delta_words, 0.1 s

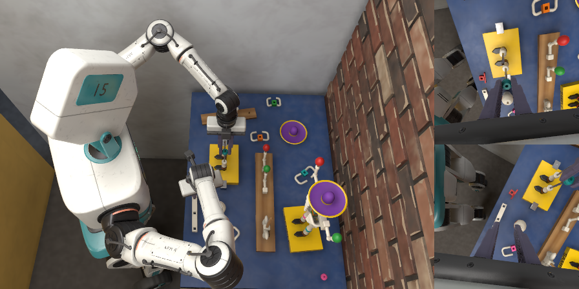R -44 1258 438, -4 99 15, 95 0 30, 34. L 43 1285 609, 0 98 -18, 100 0 -3, 20. Base. Camera 1474, 1 90 44, 100 -1 0

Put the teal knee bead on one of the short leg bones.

R right 0 L down 13 close 20
